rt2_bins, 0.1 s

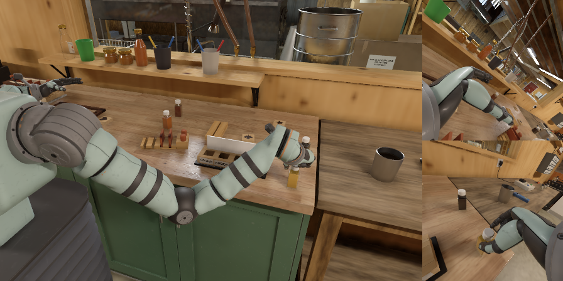R 395 -686 991, 44 21 -88, 43 -90 0, 25, tips 13 13 105, 13 65 106, 5 37 62. L 490 159 1127, 10 -99 5, -99 -10 -1, 81, tips 13 10 103, 18 -89 104, 3 -89 105. Base. Camera -340 -650 1494, 82 25 -51, 29 -96 0

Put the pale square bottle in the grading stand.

0 128 128 128 128 128 128 182 128 124 129 128 133 129 128 128 129 128 128 128 128 128 128 0 128 128 128 128 128 128 128 128 128 128 128 128
